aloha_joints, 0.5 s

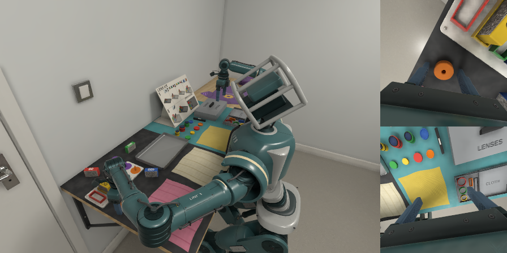R joints -3 119 20 97 121 -101 16, 363 -432 238, 0 0 -100, 0 -100 0, 110. L joints 100 65 -104 93 94 -86 48, 469 387 13, -1 1 -100, 35 -94 -1, 68. Torso joints 250. Base. Camera -15 723 716, 40 -76 -51, -88 -48 2
[1.749, 1.141, -1.819, 1.627, 1.632, -1.493, 0.835, 0.61, -0.050, 2.080, 0.342, 1.697, 2.121, -1.754, 0.280, 1.00, 0.250, 0.000, 0.000, 0.000]

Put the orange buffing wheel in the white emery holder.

[1.749, 1.142, -1.819, 1.628, 1.632, -1.491, 0.836, 0.25, -0.050, 2.080, 0.343, 1.697, 2.121, -1.754, 0.280, 1.00, 0.250, 0.000, 0.000, 0.000]
